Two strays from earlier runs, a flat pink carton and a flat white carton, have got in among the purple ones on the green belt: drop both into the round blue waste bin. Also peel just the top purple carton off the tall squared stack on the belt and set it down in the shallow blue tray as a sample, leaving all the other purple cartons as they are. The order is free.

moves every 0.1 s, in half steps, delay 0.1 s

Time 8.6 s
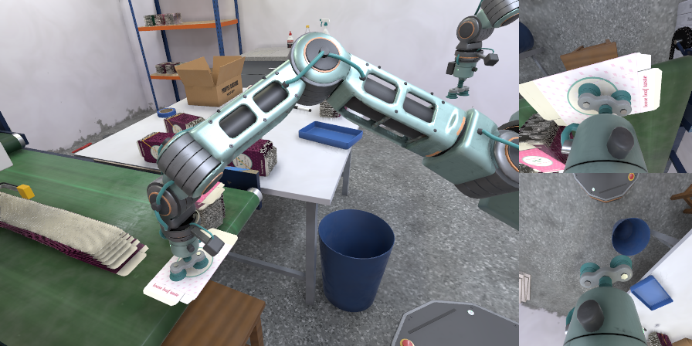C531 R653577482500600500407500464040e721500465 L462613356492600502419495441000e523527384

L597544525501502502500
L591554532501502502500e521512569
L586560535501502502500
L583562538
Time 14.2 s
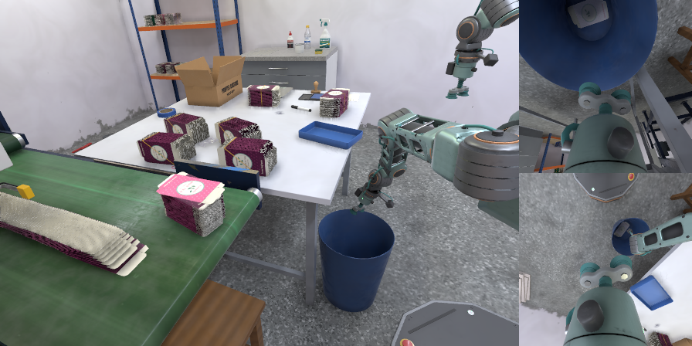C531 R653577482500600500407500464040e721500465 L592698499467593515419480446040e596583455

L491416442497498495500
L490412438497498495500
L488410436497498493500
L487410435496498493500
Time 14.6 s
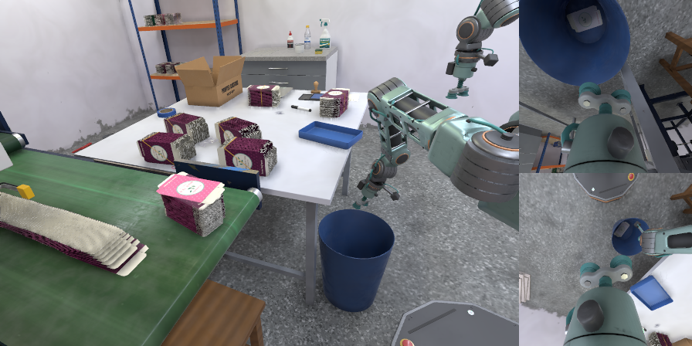C531 R653577482500600500407500464040e721500465 L590680487470594514418483445040e586561455

L485410435
L484412437497498495500
L484410437497498495500
L480410438495498495500
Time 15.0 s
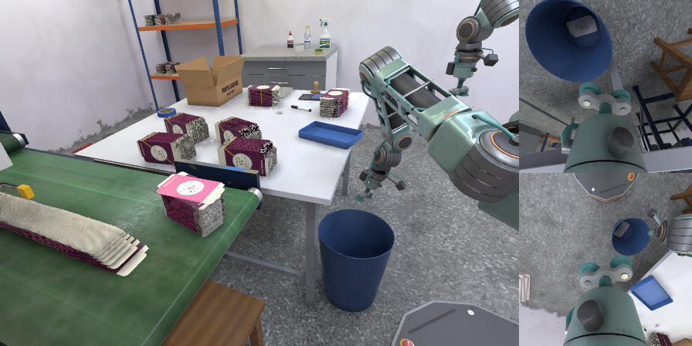C531 R653577482500600500407500464040e721500465 L587661473474596512418485444040e577540448

L473412438495498495500
L465414438497498495500
L457418440497498495500e439426426
L447420444497498495500
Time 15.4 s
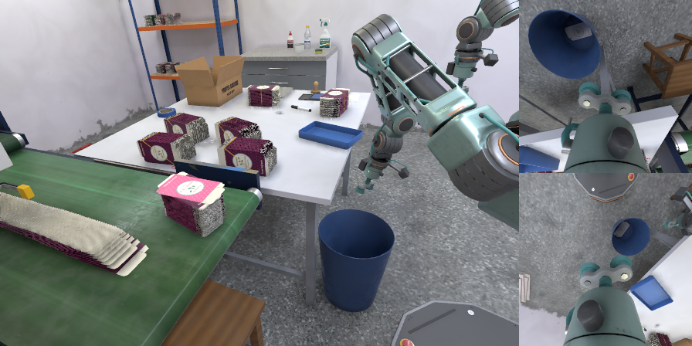C531 R653577482500600500407500464040e721500465 L581644462477597511418487444040e570526439

L438426448497500495500
L429432450495500495500
L420436455495498495500
L415442459497498495500
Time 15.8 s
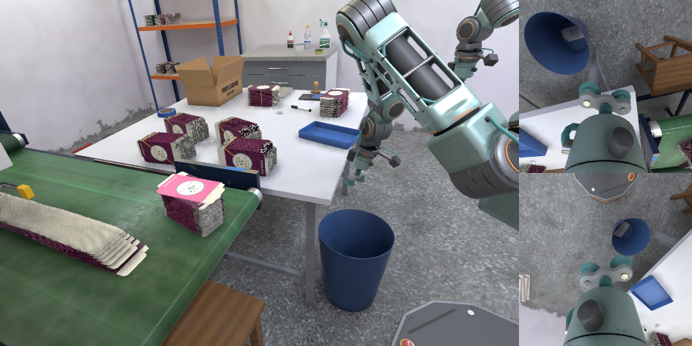C531 R653577482500600500407500464040e721500465 L565627450482598508418489444040e552511413

L410448462497498495500
L408452464497498495500
L405454467e455496401
L403458469497498497500e463500411
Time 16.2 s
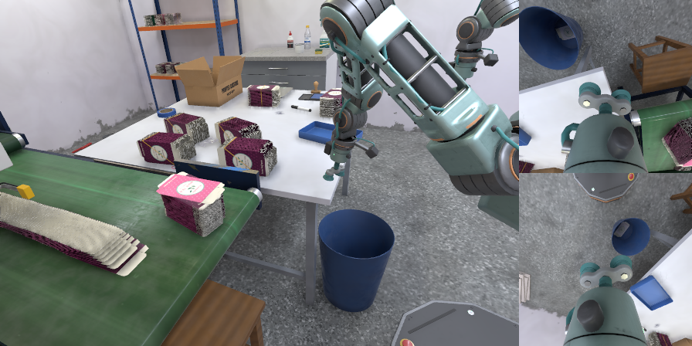C531 R653577482500600500407500464040e721500465 L548618443485599507418492443040e543507396

L401460468497498495500
L400462470497498495500
L398466472
L397468474497500497500
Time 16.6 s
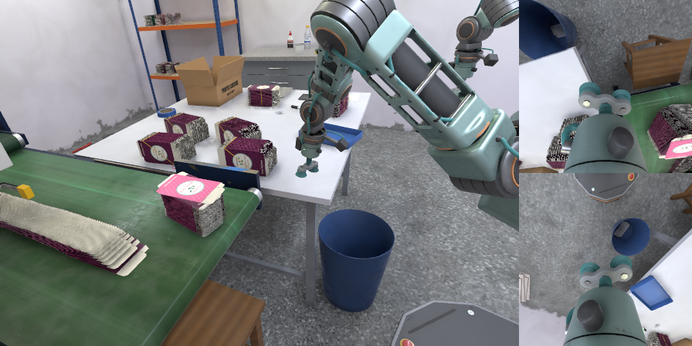C531 R653577482500600500407500464040e721500466 L527610437489599505418494442040e536508378

L397470474497500495500
L395472475497498495500
L397474476e489512495
L396476478499498498500
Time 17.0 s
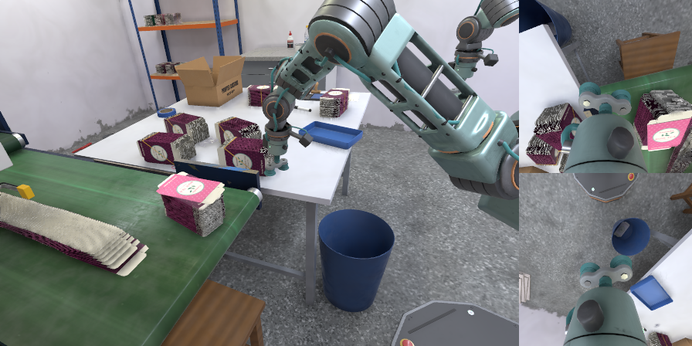C531 R653577482500600500407500464040e721500465 L502603431493600503419496442040e534510371

L394478477497498495500
L394480477
L394484477499500498500
L396484478499500498500
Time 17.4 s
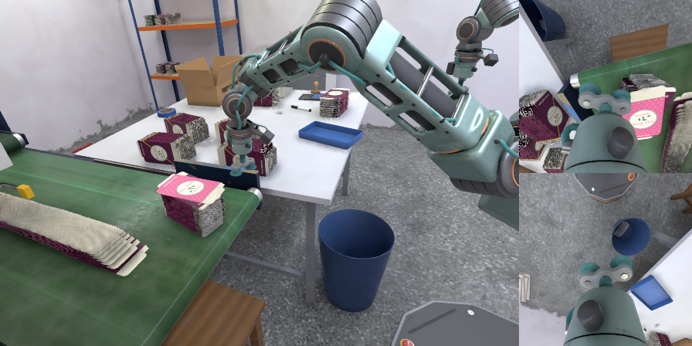C531 R653577482500600500407500464040e721500465 L479599426497600502419499441040e531514377

L398486478497498497500
L406490482497498497500
L429494487499500498500
L453496491
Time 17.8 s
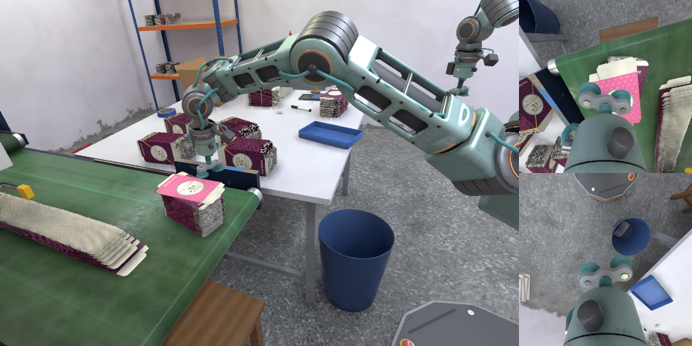C531 R653577482500600500407500464040e721500465 L460596423500600500419500441040e528522389

L477496494
hold
hold
hold
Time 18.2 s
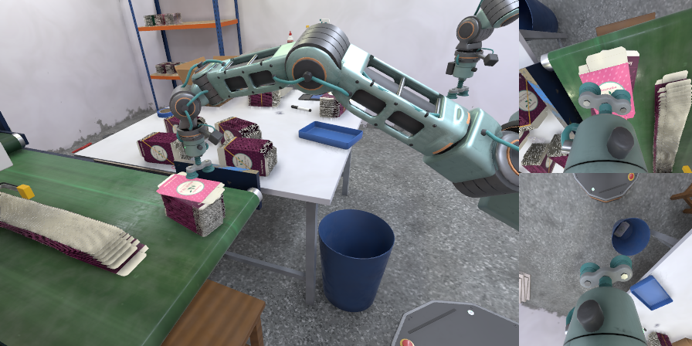C531 R653577482500600500407500464040e721500465 L457596422500600500419500441040e527524390

L500520500
L498542500
L498560500
L500566502
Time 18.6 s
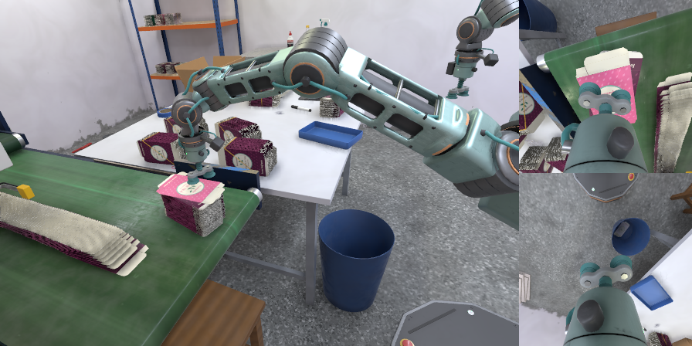C531 R653577482500600500407500464040e721500465 L457602422500600500419500441040e526526390

L500552500
L500530500500500500500
L502514500
hold
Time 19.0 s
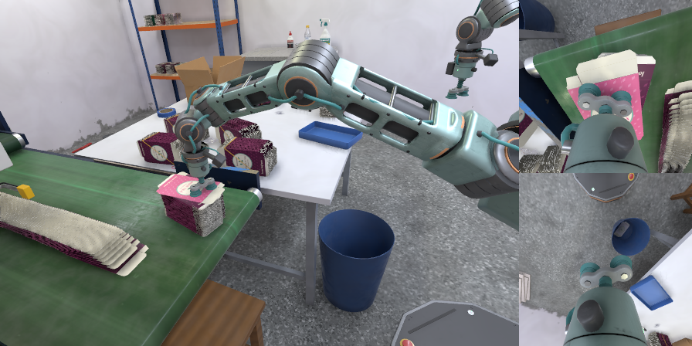C531 R653577482500600500407500464040e721500465 L457611422500600500419500441040e523531389

hold
hold
L500502500500500500460
hold
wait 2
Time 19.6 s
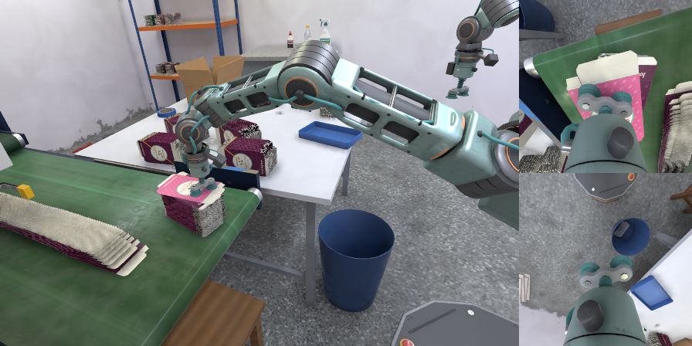C531 R653577482500600500407500464040e721500465 L457612422500600500419500441040e523531389

hold
hold
L500500500
L500498500
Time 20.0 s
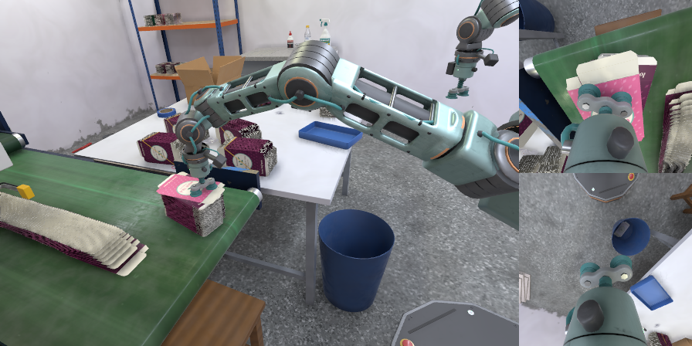C531 R653577482500600500407500464040e721500465 L457612422500600500419500441000e523531389

L500490500
L502476500
L509462504
L518448510
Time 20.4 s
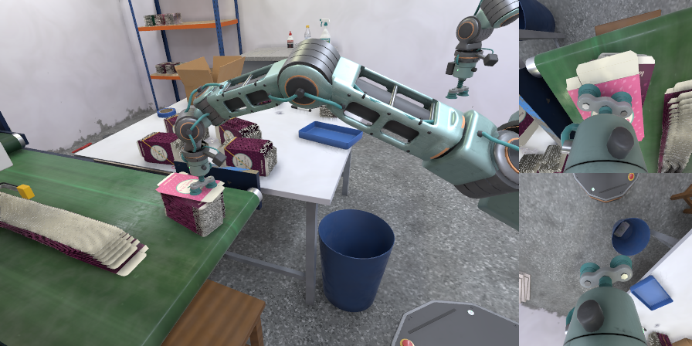C531 R653577482500600500407500464040e721500465 L457608422500600500419500441000e524528389

L522446511
L520458511
L513474507
hold
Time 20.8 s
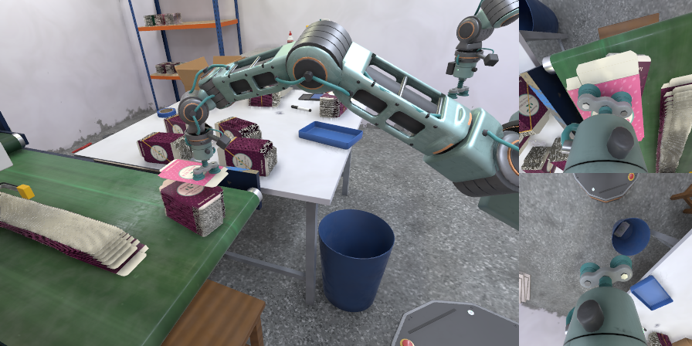C531 R653577482500600500407500464040e721500465 L461598425500600500419500441000e528522389

hold
hold
hold
L520500503
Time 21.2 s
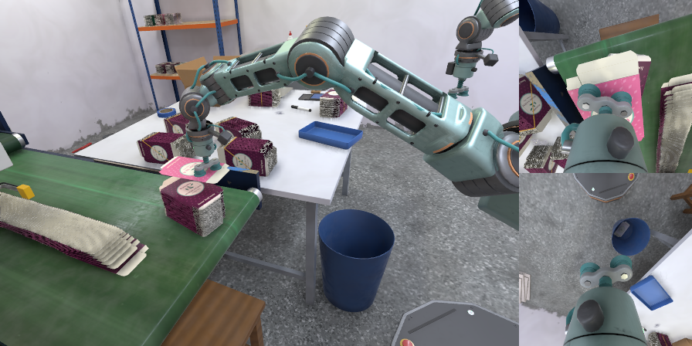C531 R653577482500600500407500464040e721500465 L462598425500600500419500441000e528522389

L541500508
L567498512e513470464
L589500517
L605504518
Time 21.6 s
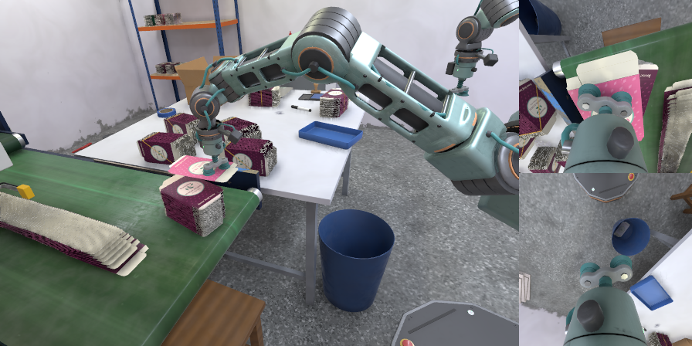C531 R653577482500600500407500464040e721500465 L470598426500600500419500441000e530518385

L611506518
L611508518500502498500
L613510518
L612512520
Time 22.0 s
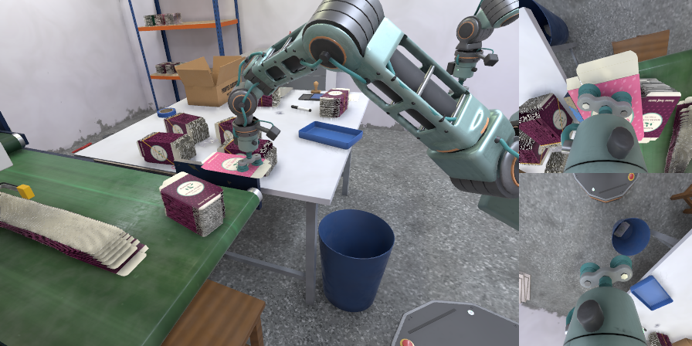C531 R653577482500600500407500464040e721500465 L493599430499600500419500441000e533511375

L612514520e506492485
L613516518e504496493
L611518518500502498500e503496503
L611522518e505496515
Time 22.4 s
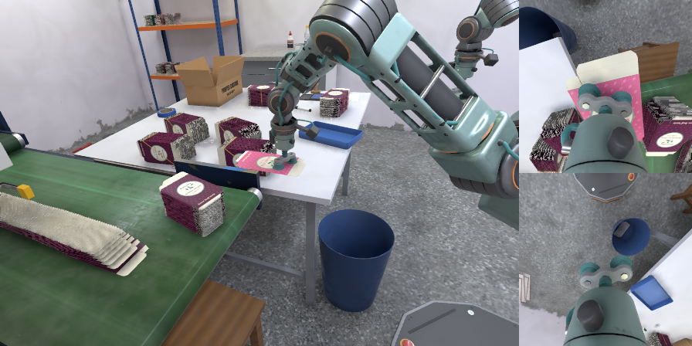C531 R653577482500600500407500464040e721500465 L520603434499600500419500442000e535508372

L611524518e506496526
L611526518e510496537
L610528520e511496548
L610532520500502498500e517498559
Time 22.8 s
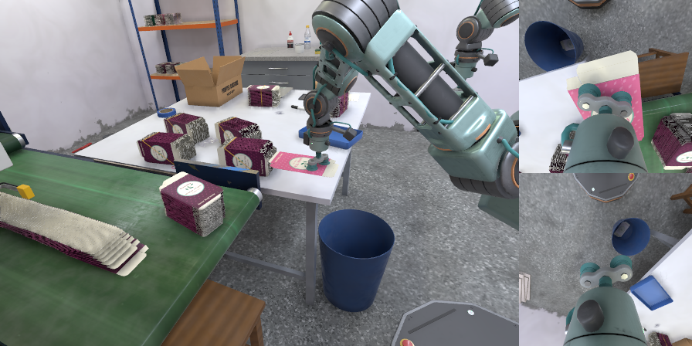C531 R653577482500600500407500464040e721500466 L540607437499600500418499443000e537507377

L608534521
L608536521
L608538521
L606542523499502496500
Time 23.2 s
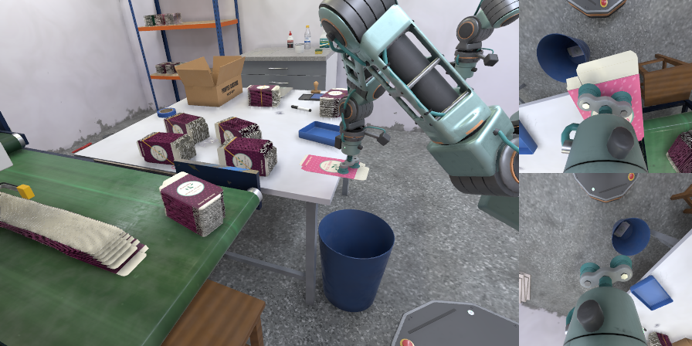C531 R653577482500600500407500464040e721500465 L566615441499600500418499443000e545506397

L603544524
L603548526
L600554530e558534604
L592562536e558546604
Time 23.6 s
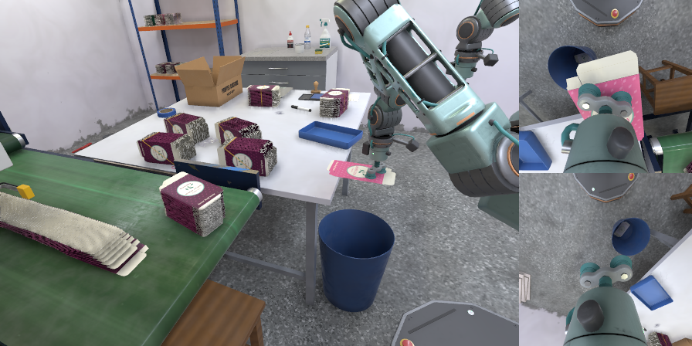C531 R653577482500600500407500464040e721500465 L585623445500600500417500444000e554508412

L582570544500502498500e561556599
L569578549e558566592
L557584555e553576582
L543588562e545582572
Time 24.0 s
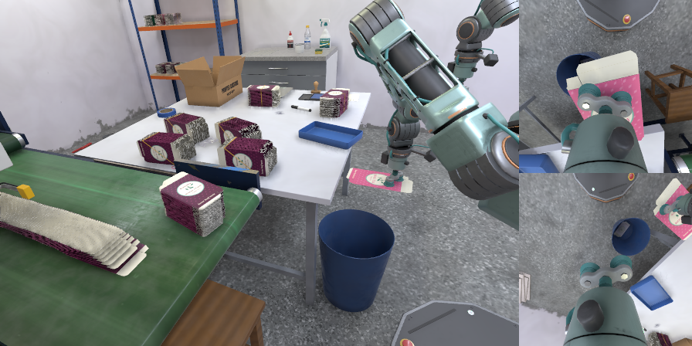C531 R653577482500600500407500464040e721500465 L604639455500600499416499445000e570524437

L530590565e537586562
L515592567502502499500
L505594567
L500594570502502500500
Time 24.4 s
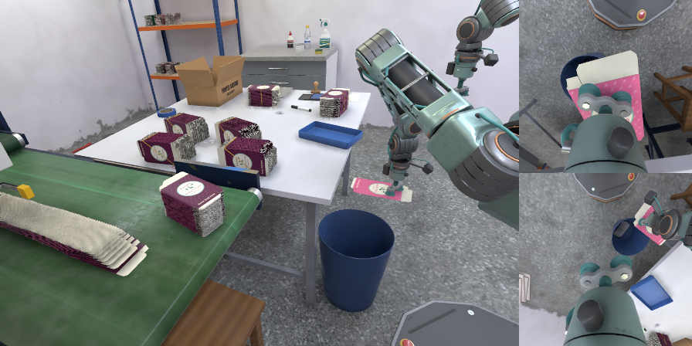C531 R653577482500600500407500464040e721500465 L609656466500600499416500445000e575537446

L496594571
L494592570
L492592570
L490592570502502500500
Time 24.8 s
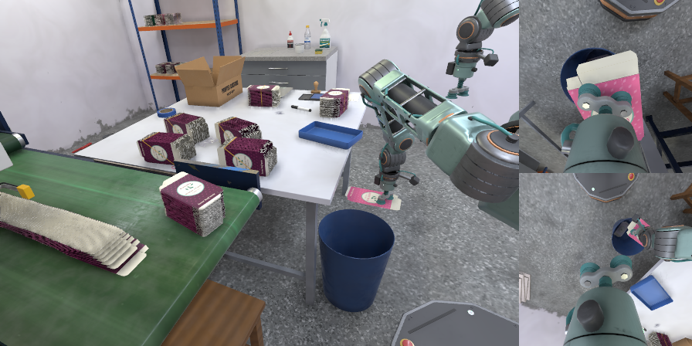C531 R653577482500600500407500464040e721500465 L609678483500600499416500446000e583561454

L486590569
L486588569
L485582564
L489562549
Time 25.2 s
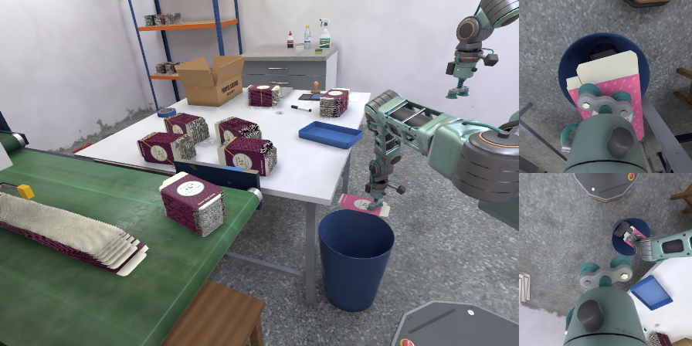C531 R653577482500600500407500464040e721500465 L607697497500600499415500447000e591583455

L490542535502502500500
L493522519
hold
hold
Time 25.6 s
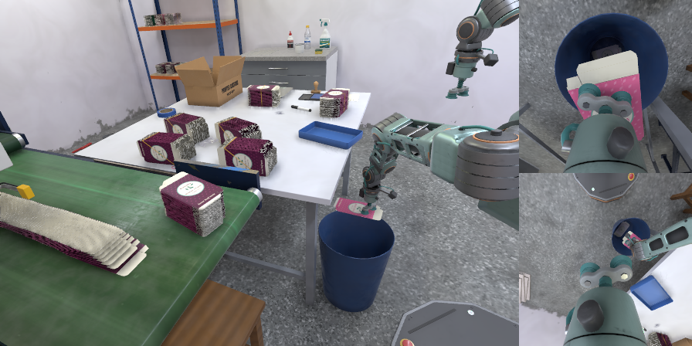C531 R653577482500600500407500464040e721500465 L605704503500600500415500447000e595592454

hold
L500500500500500500530
hold
hold
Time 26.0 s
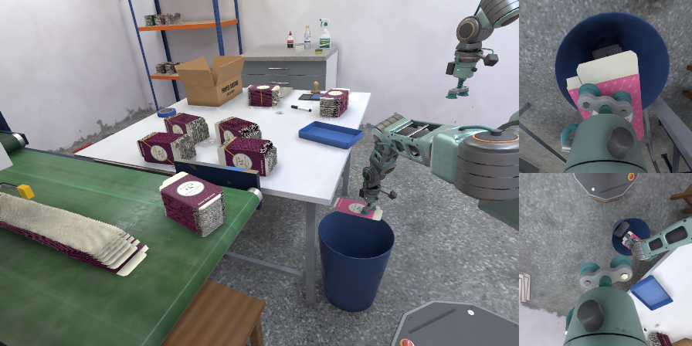C531 R653577482500600500407500464040e721500465 L605705503500600500415500447040e595592454

hold
hold
hold
hold
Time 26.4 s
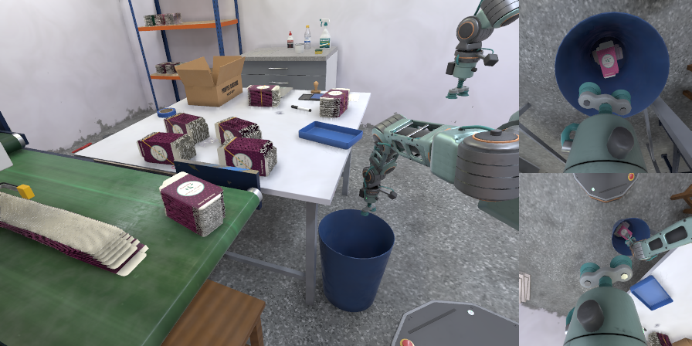C531 R653577482500600500407500464040e721500465 L605705503500600500415500447040e595592454

hold
hold
L494486490
L489470477502498499500
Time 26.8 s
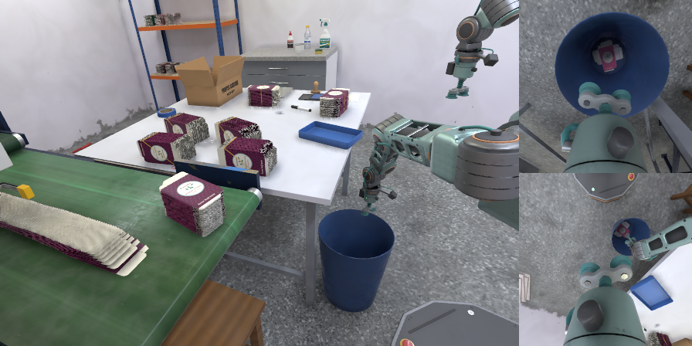C531 R653577482500600500407500464040e721500465 L605704503500600500415500447040e595592454

L482446463502496499500
L477430449502496499500
L473418440504496501500
L472414438504496501500
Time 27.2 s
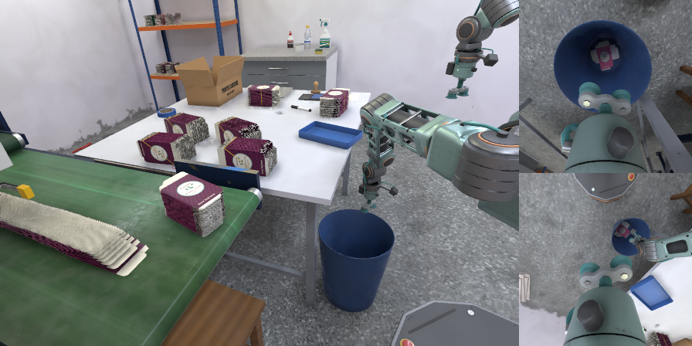C531 R653577482500600500407500464040e721500465 L601692494500600503416502445040e584577455

L472412438502496499500
L470412435502496499500
L470412435502494500500e441410461
L468412435502494500500e447416457
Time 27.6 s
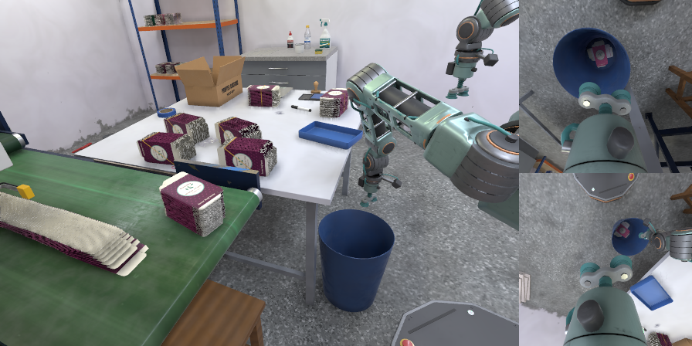C531 R653577482500600500407500464040e721500465 L594671479500600506419504442040e569550448

L468414437502496499500
L466414436502496499500
L461416437502496500500
L457418438504494501500
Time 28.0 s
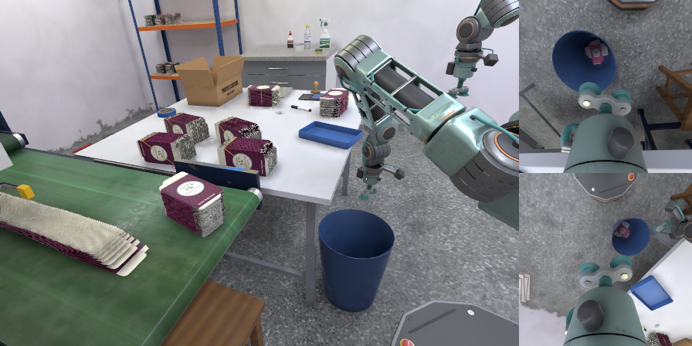C531 R653577482500600500407500464040e721500465 L587653466501600509420506440040e558532436

L449420439504494501500
L442424441502496500500
L435430444502496500500
L428434446502494500500
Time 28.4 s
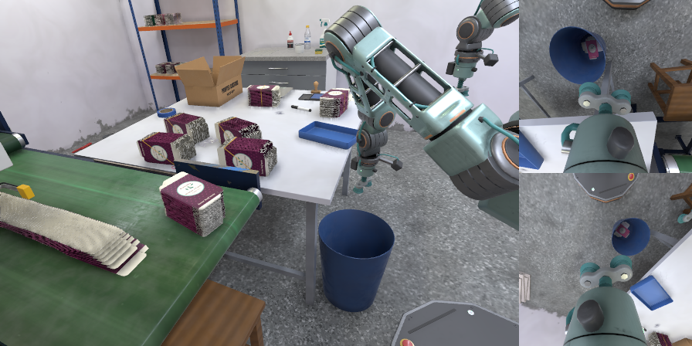C531 R653577482500600500407500464040e721500465 L575636453500599513423508437040e548518417

L422438449502494500500e446464382
L417442452504496499500e449474377
L412448455504496501500e457482377
L408450456504494501500
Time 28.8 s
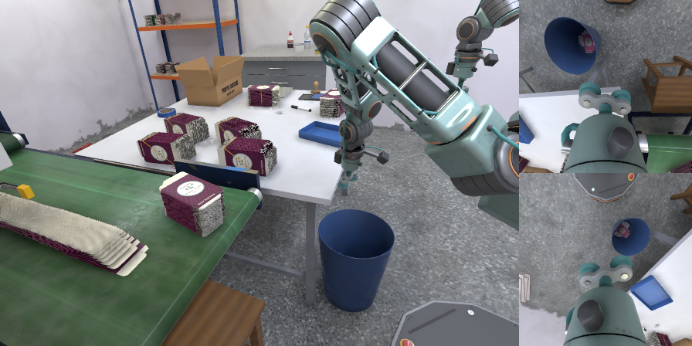C531 R653577482500600500407500464040e721500466 L557624443500599516425511435040e537512391

L405454457502494500500
L405456459502496500500
L402460461504496501500
L404464463504494501500e502496422
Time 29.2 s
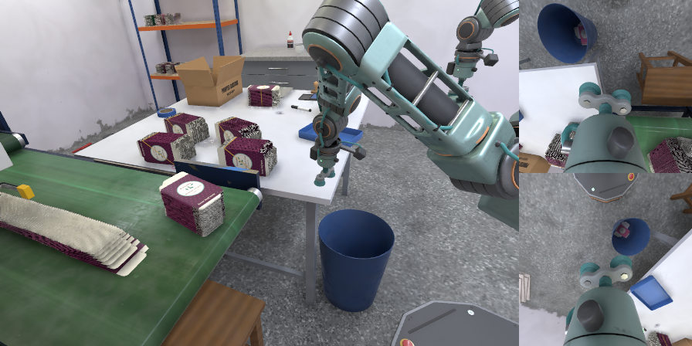C531 R653577482500600500407500464040e721500465 L540615436500598519427513433040e532512372

L415470468e550448481
L426474474501496502500e573426523
L431474478e563442529
L422474475503496503500e539466517
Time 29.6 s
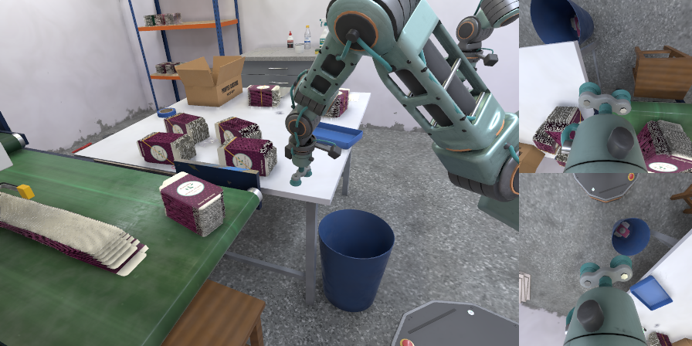C531 R653577482500600500407500464040e721500465 L523609429500598521429514431040e540504365

L405474467504496501500e525480516
L395476465504494499500e515488524
L397476467504494499500e507496532
L396476469504496501500e496504536
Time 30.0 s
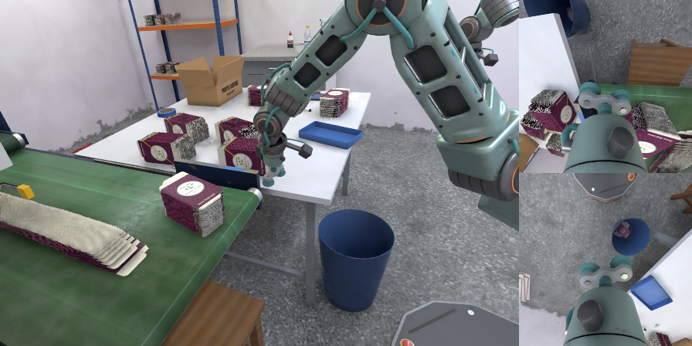C531 R652577482500600500407500464040e721500465 L503604423499597523431517429040e546499369

L397478467504496501500e485514536
L395484467504496501500e472526524
L395486467504496501500e459536501
L397488467504494501500e452542485
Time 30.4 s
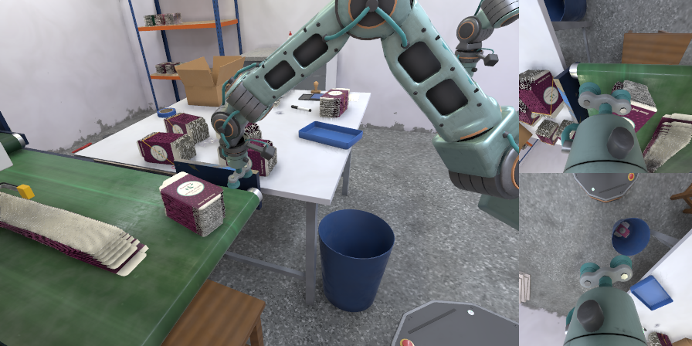C531 R653577482500600500407500464040e721500465 L477599416499596526434519428040e540504376

L404490471504494501500
L425492478504496501500
L448494486504498501500
L471498491
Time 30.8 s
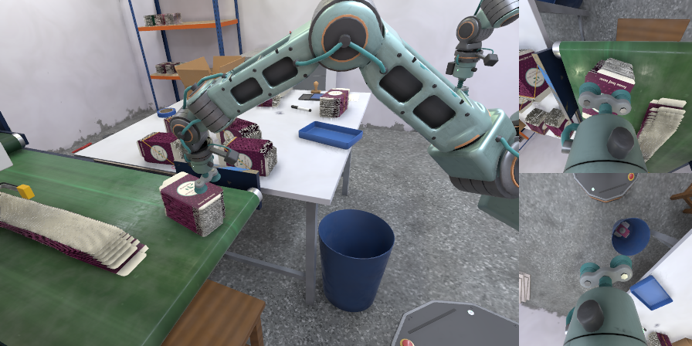C531 R653577482500600500407500464040e721500465 L462598411498596529436521426040e533511373

L490498498
hold
hold
hold
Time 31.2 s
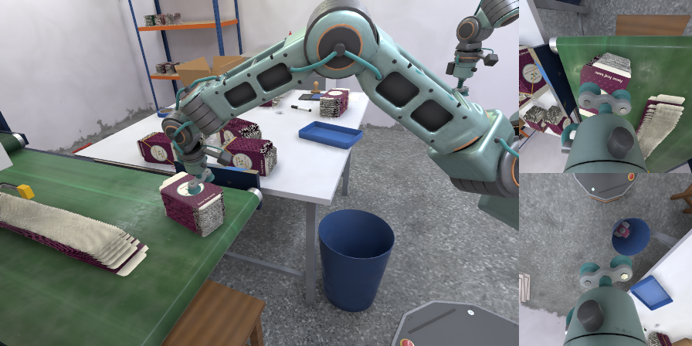C531 R653577482500600500407500464040e721500465 L459597411498596529436521426040e531514372

hold
L501518506500498500500
L499536512
L498548516500498500500
L498550516
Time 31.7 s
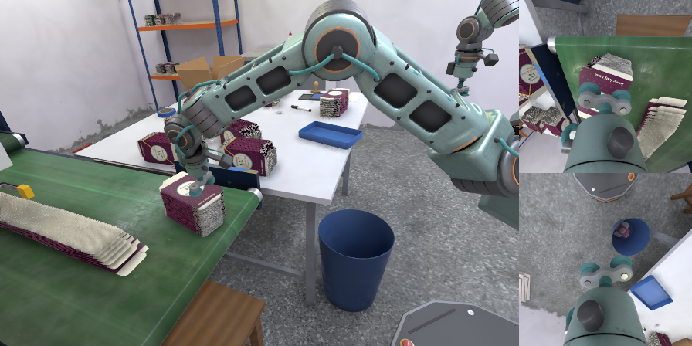C531 R653577482500600500407500464040e721500465 L459602412497596529437521426040e529516374

L499540512
L500524510
L500516510
L500516508
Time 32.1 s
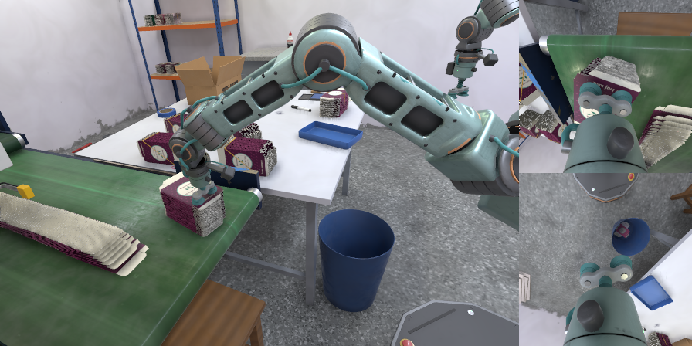C531 R653577482500600500407500464040e721500465 L459610415497596529437521425040e526520376

hold
L500504502
hold
hold
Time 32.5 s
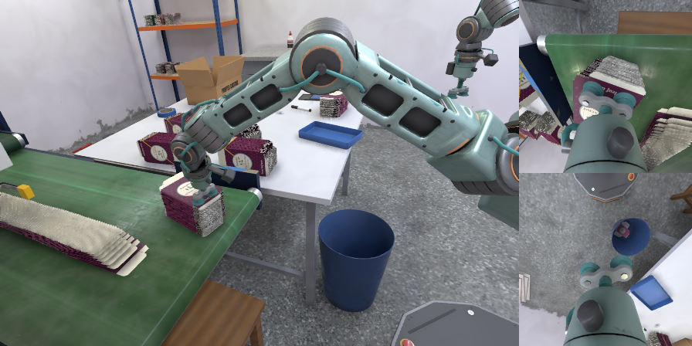C531 R653577482500600500407500464040e721500465 L459611416497596529437521425040e526520377

L500502500500500500460
hold
L500502500
hold
hold
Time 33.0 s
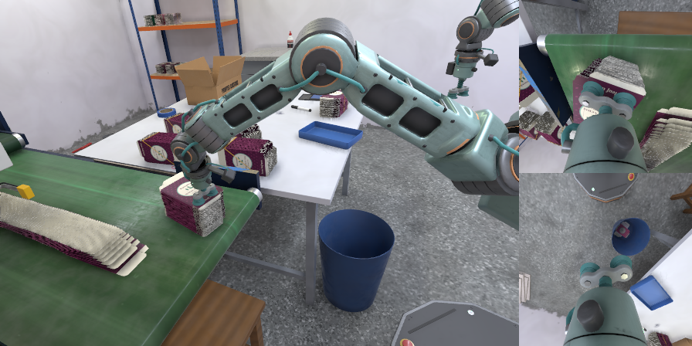C531 R653577482500600500407500464040e721500465 L459612416497596529437521425000e526521377

hold
hold
L500500500
L500498500
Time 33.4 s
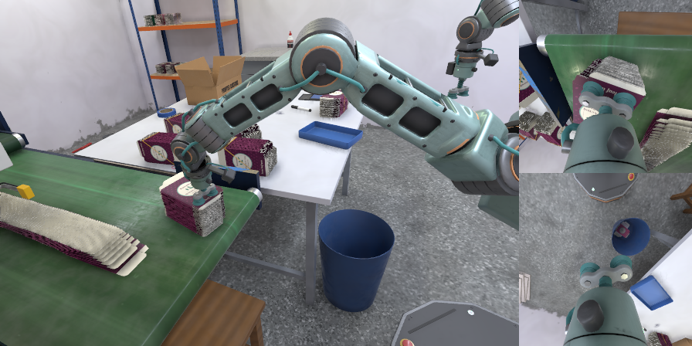C531 R653577482500600500407500464040e721500465 L459612416497596528437520425000e526521377

L500492500499500498500
L500484500497500495500
L500480500496500493500
L500480500494500490500
